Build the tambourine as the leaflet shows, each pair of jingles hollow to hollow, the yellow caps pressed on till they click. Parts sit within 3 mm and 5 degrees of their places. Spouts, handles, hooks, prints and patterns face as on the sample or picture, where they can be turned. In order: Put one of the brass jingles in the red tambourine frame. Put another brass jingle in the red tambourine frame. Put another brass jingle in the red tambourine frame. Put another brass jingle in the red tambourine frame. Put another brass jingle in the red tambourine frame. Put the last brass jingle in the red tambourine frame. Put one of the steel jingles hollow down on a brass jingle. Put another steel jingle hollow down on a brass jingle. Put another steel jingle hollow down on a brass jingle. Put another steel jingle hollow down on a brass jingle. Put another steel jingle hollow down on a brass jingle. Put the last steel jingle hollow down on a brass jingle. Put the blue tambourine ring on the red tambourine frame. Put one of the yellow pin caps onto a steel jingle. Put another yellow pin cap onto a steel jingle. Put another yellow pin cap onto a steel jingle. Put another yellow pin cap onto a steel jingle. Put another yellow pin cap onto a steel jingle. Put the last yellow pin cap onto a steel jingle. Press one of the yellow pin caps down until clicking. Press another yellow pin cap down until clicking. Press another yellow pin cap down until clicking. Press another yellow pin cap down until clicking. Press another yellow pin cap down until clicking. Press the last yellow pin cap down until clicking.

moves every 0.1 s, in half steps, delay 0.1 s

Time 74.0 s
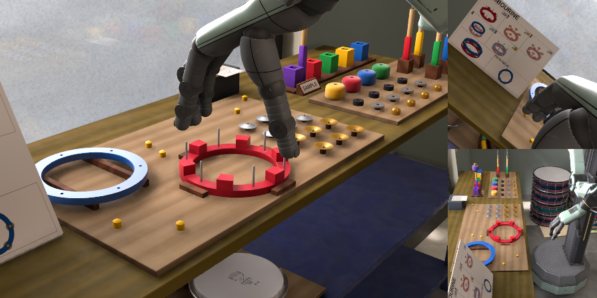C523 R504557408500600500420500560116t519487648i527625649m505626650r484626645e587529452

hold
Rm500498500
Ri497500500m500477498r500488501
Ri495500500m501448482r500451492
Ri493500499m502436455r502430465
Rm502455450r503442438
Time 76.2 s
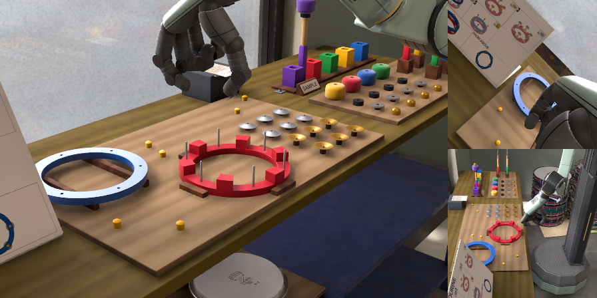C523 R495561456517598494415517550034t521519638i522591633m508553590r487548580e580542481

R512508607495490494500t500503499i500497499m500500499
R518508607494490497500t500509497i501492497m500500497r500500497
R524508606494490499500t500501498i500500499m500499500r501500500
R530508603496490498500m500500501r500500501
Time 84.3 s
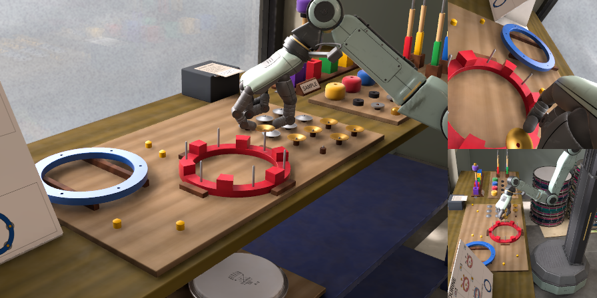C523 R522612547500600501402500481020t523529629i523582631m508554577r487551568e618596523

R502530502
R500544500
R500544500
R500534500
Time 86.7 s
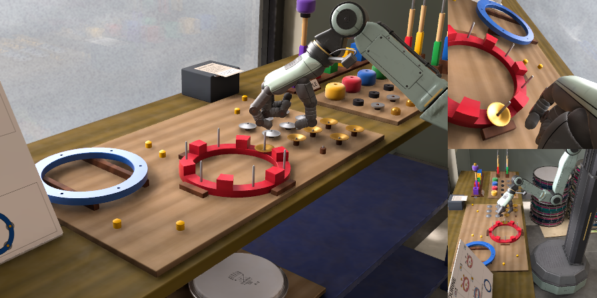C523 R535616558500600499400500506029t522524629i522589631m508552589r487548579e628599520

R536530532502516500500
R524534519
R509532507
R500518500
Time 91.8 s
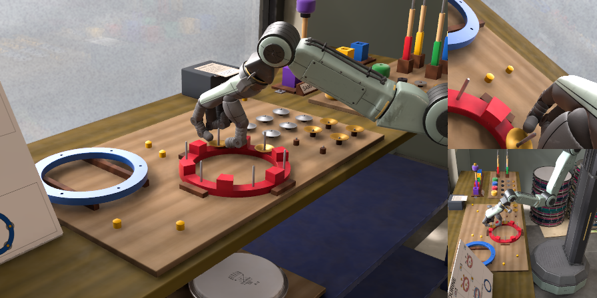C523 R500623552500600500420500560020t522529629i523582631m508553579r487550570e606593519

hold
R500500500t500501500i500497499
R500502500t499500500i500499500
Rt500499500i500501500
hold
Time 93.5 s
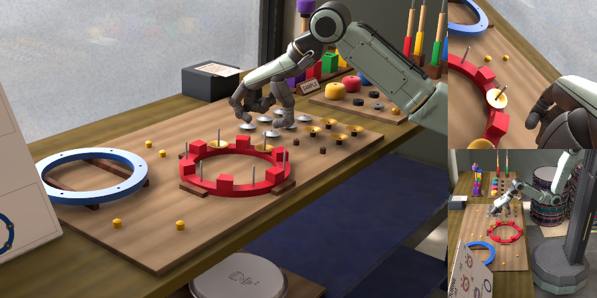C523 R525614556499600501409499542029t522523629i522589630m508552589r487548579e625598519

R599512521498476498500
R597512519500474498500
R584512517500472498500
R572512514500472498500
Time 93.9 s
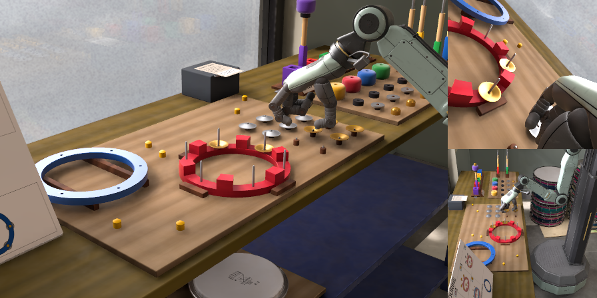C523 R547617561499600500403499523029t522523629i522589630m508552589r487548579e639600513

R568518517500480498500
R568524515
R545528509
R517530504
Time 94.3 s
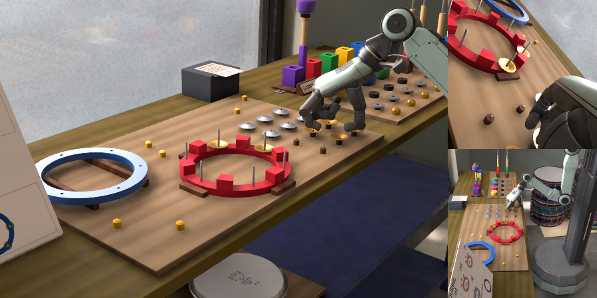C523 R563620564499600500400499509029t522523629i522589630m508552589r487548579e645600507

R502520502
hold
hold
hold
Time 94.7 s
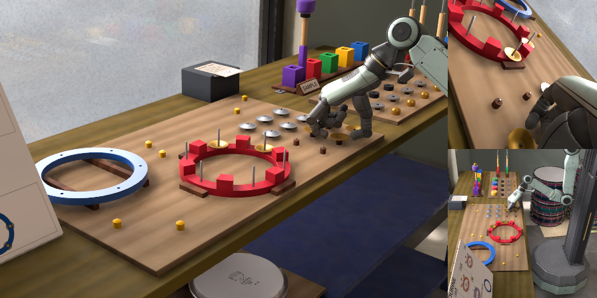C523 R565625564500600500400500509029t522523629i522589630m508552589r487548579e647599505

hold
Ri500499500
Rt500504499i500495500
hold
Rt500505500i500495501
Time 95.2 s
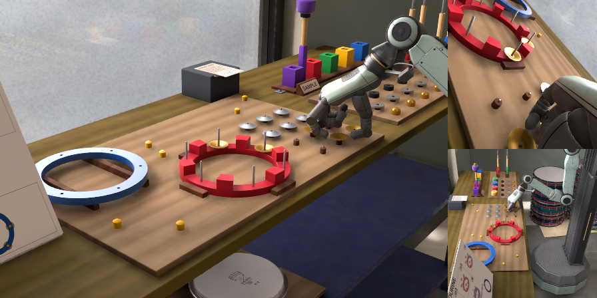C523 R565624564500600500400500509027t522524629i522587630m508552589r487548579e647599505

Rt500504500i500495500
Ri501495500
Rt500500499i500499499
Rt500501499i500498498m500500497r500500497
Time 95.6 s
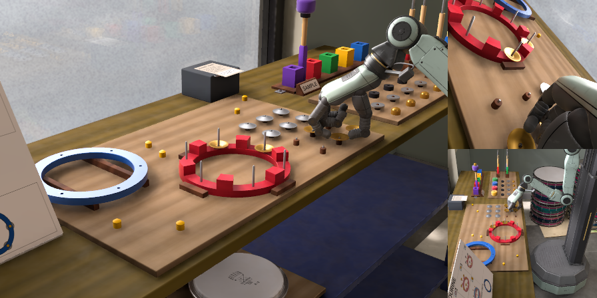C523 R565624564500600500400500509020t522528629i523582631m508552589r487548579e647599505

Rm500500496r500500496
R500496500t501503499i501496499
R498488498t501503500m500500496r500500497
R494472497m500500496r500500497
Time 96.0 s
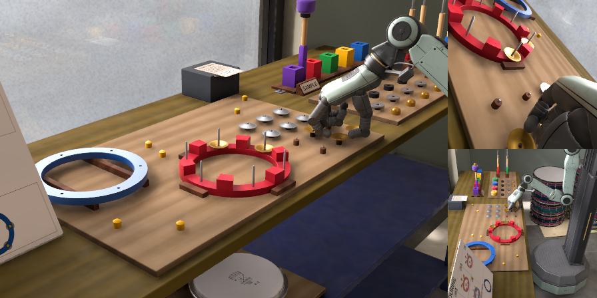C523 R565624564500600500400500509020t522528628i523582630m508553586r487548576e647600506

R485460494m500500496r500500497
R454460483500498500500m500500496r500501497
R420470471
R401480463500496500500
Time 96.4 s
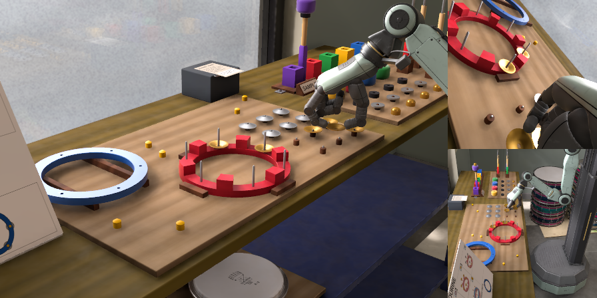C523 R560617562500600500400500509020t523529629i523582630m508553581r487549572e643600510

R399486459m500501499r500501499
R399488459
R399488461498498502500
R399488461498496502500
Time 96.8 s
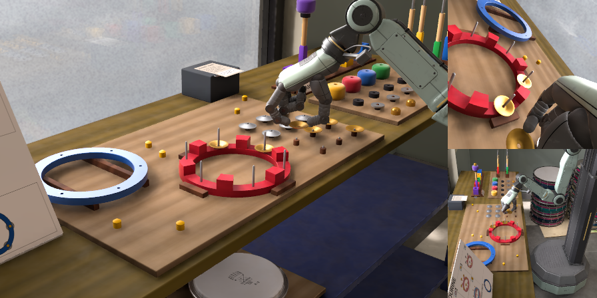C523 R538613554501600501400501507020t523529629i523582630m508553579r487550571e632599518

R397488461
R397488459500498502500
R399488459500498502500
R399488461500498502500
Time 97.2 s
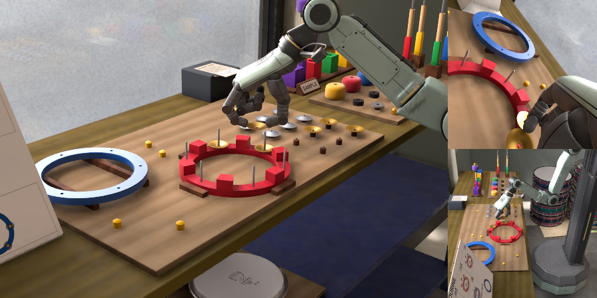C523 R516610545501600500400501505020t523529629i523582630m508554579r487550570e615596522

R399488463500496502500
R401492463
R410500466500498502500
R433516473
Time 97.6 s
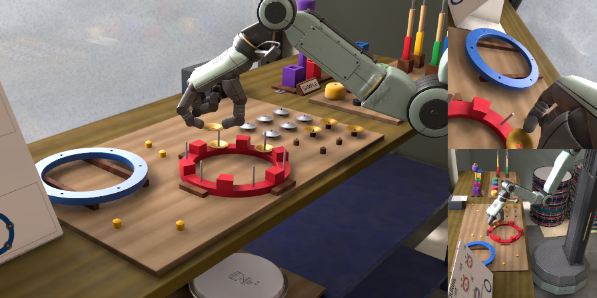C523 R494608537501600500400501503020t523529629i523582630m508554579r487550570e598589522

R458526485
R481520496
hold
R502502502
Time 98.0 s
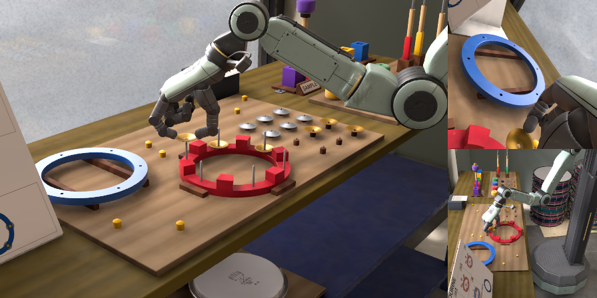C523 R483612532501600500400501502020t523529629i523582630m508554579r487550570e591586521

hold
R500502500
R500506502
R500516502
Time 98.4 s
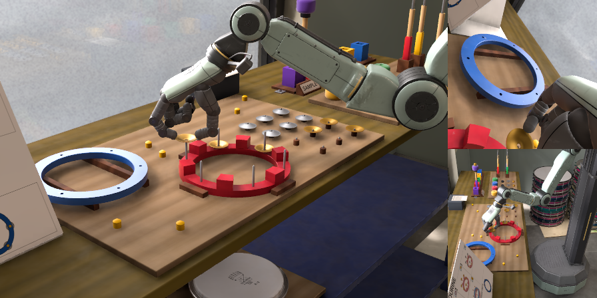C523 R483612532500600500400500502020t523529629i523582630m508554579r487550570e592586521

R500530502t499503498i500497500
R502542502
R502542500
R500534500
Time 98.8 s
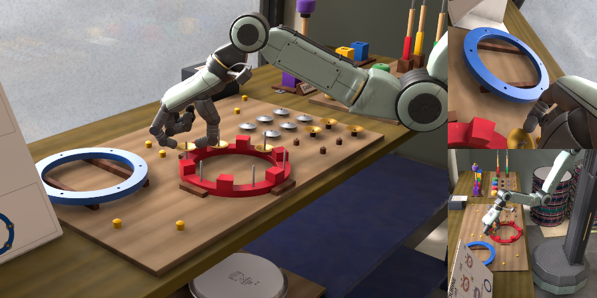C523 R483618533500600500400500502020t522530629i523582631m508554579r487550570e594587521

R500518500
R500506500
hold
hold
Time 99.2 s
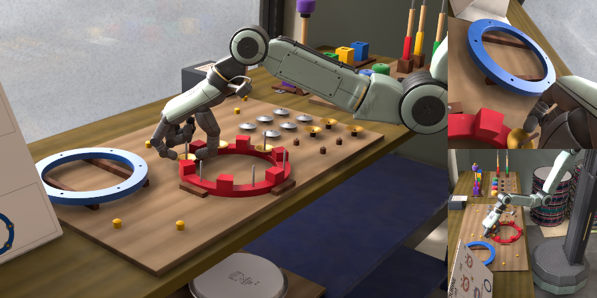C523 R483623533500600500400500502019t522530628i523583631m508554579r487550570e595588521

R500500500t500501499i500498499
R500502500t500500501i500499500
Rt500499500i500501500
hold
Rt500498500i500502500
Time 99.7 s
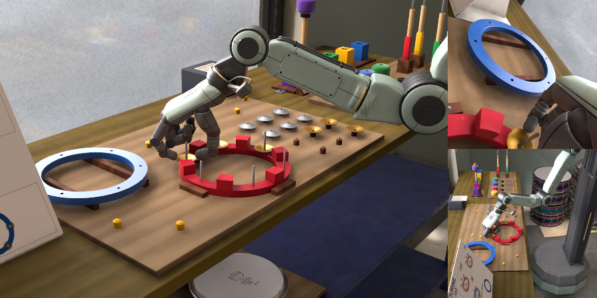C523 R483623533500600500400500502020t522529629i523583631m508554579r487550570e595588521

R500498500t500498500i500502500
R500480500t500495500i499506500m500500501
R502458502i499505499m500499505r500499504
R517440510m500500507r500499506
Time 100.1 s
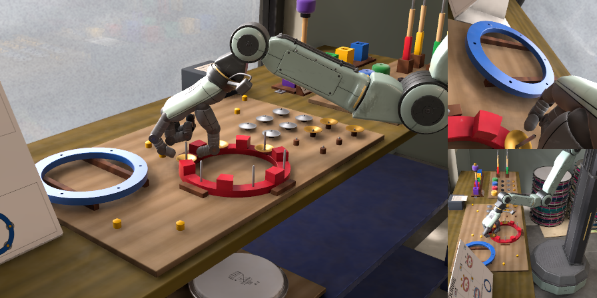C523 R483620533500600500400500502026t522525628i522588631m508554579r487550570e595588521

R535436522m500500507r500499507
R559460538m500500506r500499505
R578488548500502500500i500499500
R586506553r500500502
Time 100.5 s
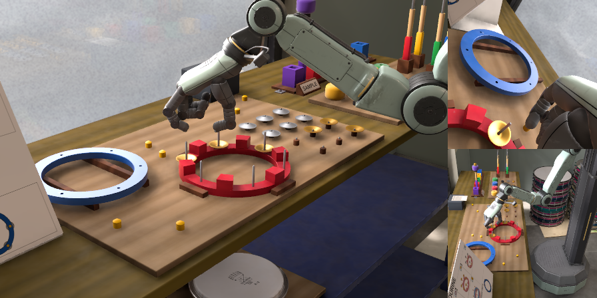C523 R493610539500600501400500503029t522524628i522590630m508553588r487548578e597589523

R589514555500504498500r500500501
R587516555
R587516555500502498500
R586516553500502498500
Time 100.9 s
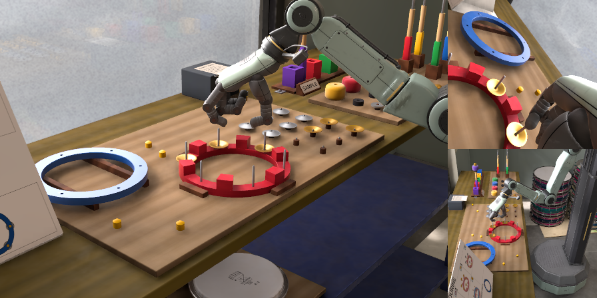C523 R512612550499600500400499505028t522524628i522589630m508553589r487548580e611594524

R586516553500502498500
R586516553500502498500
R587516555500502498500
R586516553500504498500
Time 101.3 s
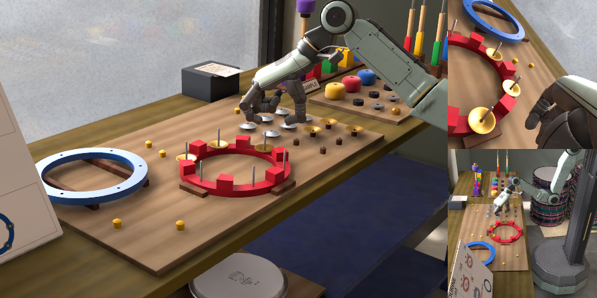C523 R531615562499600500400499507028t522524628i522589630m508553589r487548580e624598523

R584518551500504498500
R578520548
R565526541
R539530526
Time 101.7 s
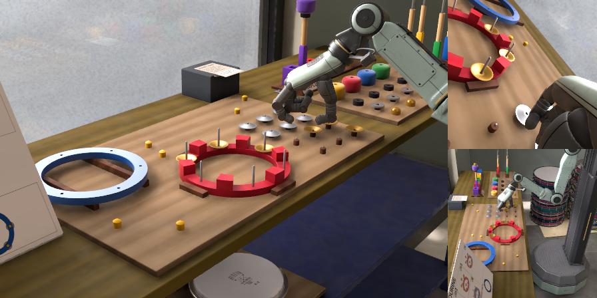C523 R549619573499600500400499509028t522524628i522589630m508553589r487548580e633599520

R513530509
R502520500
hold
hold
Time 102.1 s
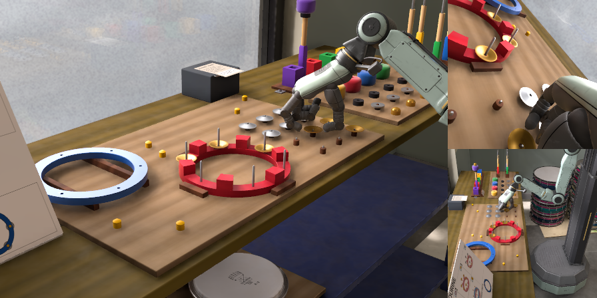C523 R552624575500600500400500508028t522524628i522589630m508553589r487548580e636599518

R500500500
Rt500502500i500498500
Rt500505500i501495500
hold
Rt500504500i501495500
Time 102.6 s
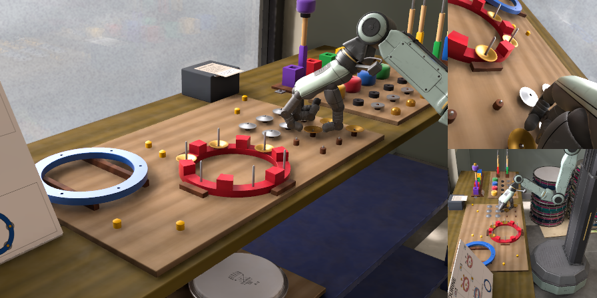C523 R552624575500600500400500509024t522527629i523585630m508553589r487548580e636599518

Rt500498500i500495500
Rt500499500i500499500
Rt500502499i500498499m500500498r500500497
Rt500504499m500500496r500500496
Rt500505499i500497499
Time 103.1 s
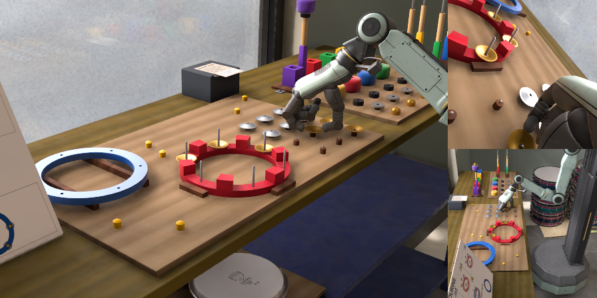C523 R552624575500600500400500509022t522527629i523583631m508553589r487548579e636599518

R500496500i500496499m500500496r500500497
R498488500m500500496r500500497
R498474498m500500496r500500497
R493460493t500503499m500500496r500501497
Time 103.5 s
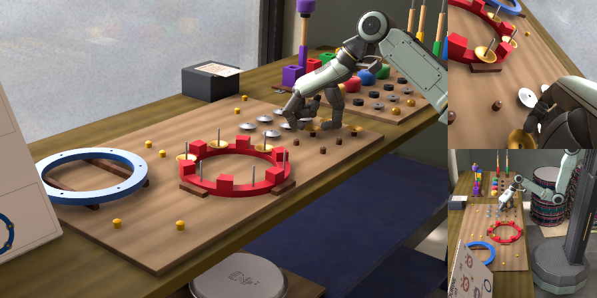C523 R552623575500600500400500509020t522529629i523582630m508553583r487548574e636599519

R470460467500498500500
R445468442500494500500
R434478429500488500500i501495499m500500499r500501498
R431484425500486500500
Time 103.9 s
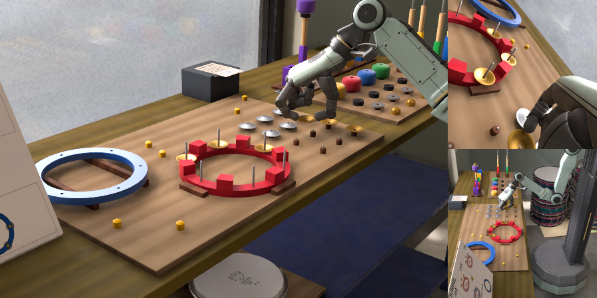C523 R546615568500600500400500507019t522529629i523582631m508553579r487549571e632599520

R431484425498488500500
R432484427498488500500
R432486427500488502500
R431486425498488502500
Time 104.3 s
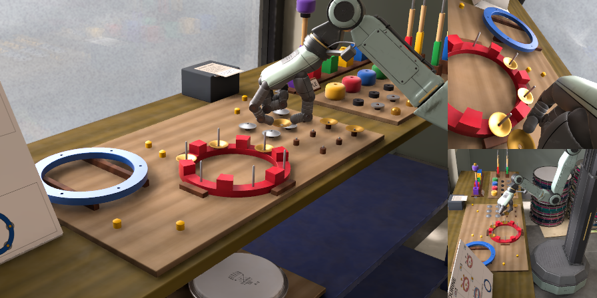C523 R530611552501600500400501497019t522529629i523582631m508553579r487550570e624598521

R431486425498488502500
R431486425498488502500
R431486425500488502500
R432484427500488500500
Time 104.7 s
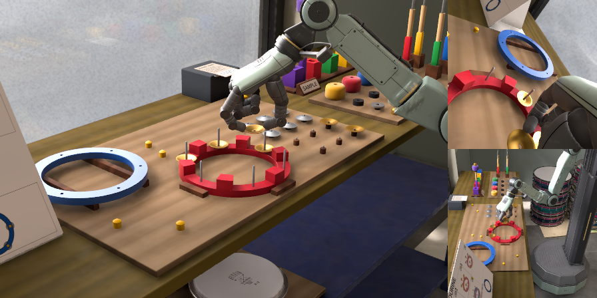C523 R515609535500600500401500488019t522529629i523582631m508553579r487550570e614595521

R432486427498486500500
R434488429498484502500
R436500433498488502500
R443514440498494502500
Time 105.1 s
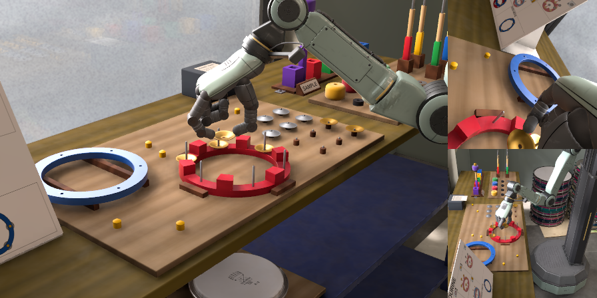C523 R500606519501600501403501477019t522529629i523582631m508553579r487550570e601591518

R463528460
R484536482
R496526496500500502500
hold
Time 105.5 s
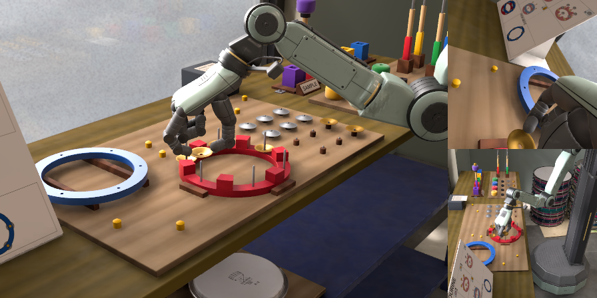C523 R491611509501600500403501474019t522529629i523582631m508553579r487550570e597589515

hold
R502506500
R502516500
R500532500
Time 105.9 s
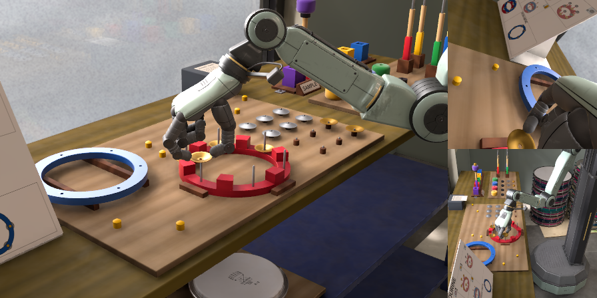C523 R491612509500600500403500474019t522529629i523582631m508553579r487550570e598590515

R500542500
R500542500
R500534500
R502518500
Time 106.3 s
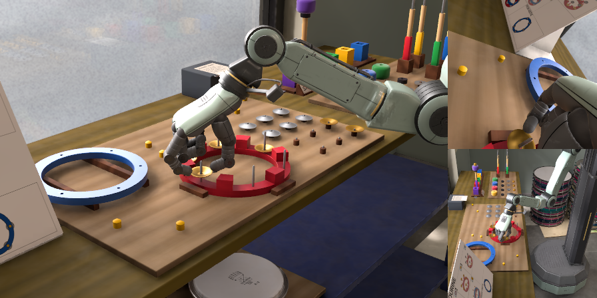C523 R491620509500600500403500474019t522529629i523582631m508553579r487550570e600591515

hold
hold
hold
R500502500t500502499i500497498
Rt500501500i500499500
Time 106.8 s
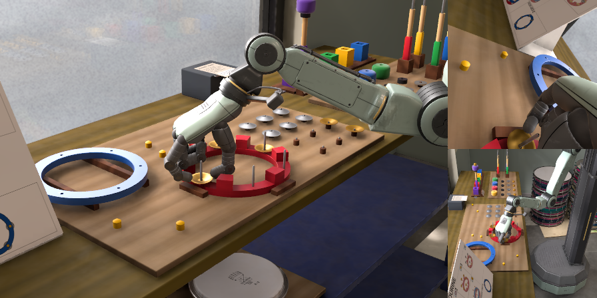C523 R491623509500600500403500474019t522529629i523582631m508553579r487550570e601591515

Rt500499500i500501500
hold
Rt500498500i500501500
R500496502i500502500
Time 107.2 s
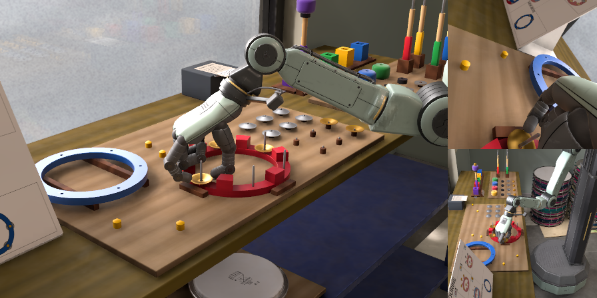C523 R491623509500600500403500474020t522529629i523583631m508553579r487550570e601591515

R500478502t500497500i500504500m500500501r500500501
R502456502t499495500i499506500m500500504r500499503
R518438514t500497500m500499507r500499506
R538434530500502500500i499502499m500500507r500499506
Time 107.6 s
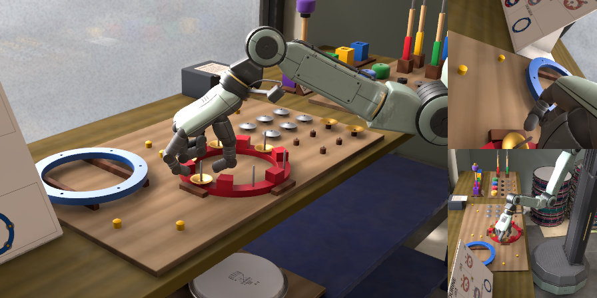C523 R491618510500600500403500474026t522525629i523587631m508553580r487550571e600591515

R560458548500508498500m500500506r500499506
R577486562500514498500
R584504569500514498500m500500502
R586508569500512498500m500500501r500500501
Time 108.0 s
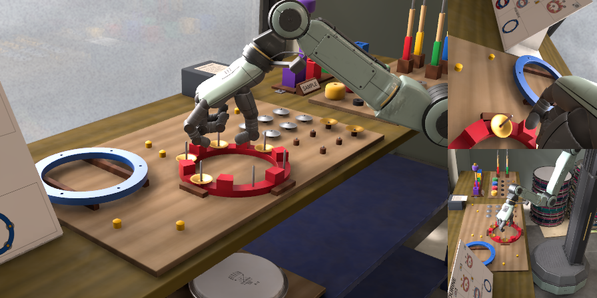C523 R503609519499600500402499480028t522524629i522589630m508552588r487548578e607593517

R586510567500512498500r500500501
R584510567500512498500
R584510567500512498500
R586512569502512498500
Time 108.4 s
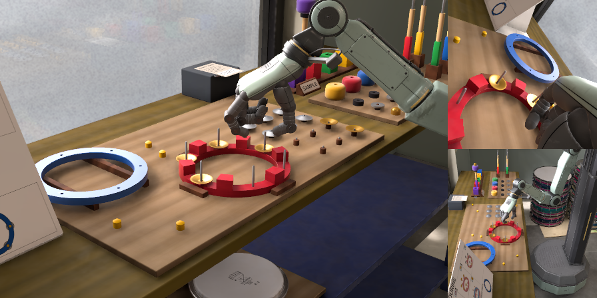C523 R522610534499600500401499489028t522524629i522589630m508552589r487548580e622598518

R586512569502512498500
R584510567500512498500
R584510567500512498500
R586510569502512498500
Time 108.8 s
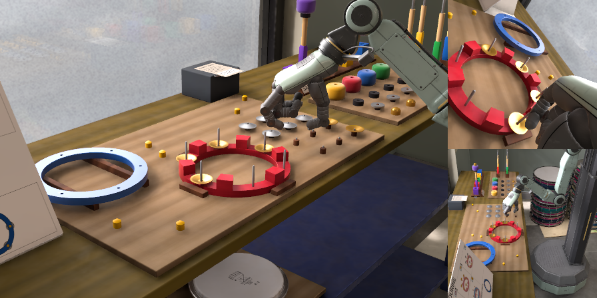C523 R541612549499600500400499498028t522524629i522589630m508552589r487548580e634599516

R586510569502512498500
R584510567500514498500
R582512565500516498500
R575514562502516498500
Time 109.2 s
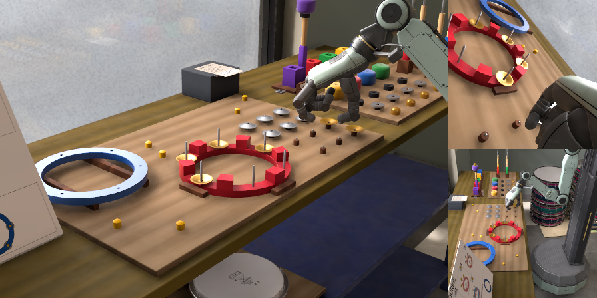C523 R559614563499600499400499508028t522524629i522589630m508552589r487548580e642600512

R568526555502510498500
R560538548
R535542528
R513538509
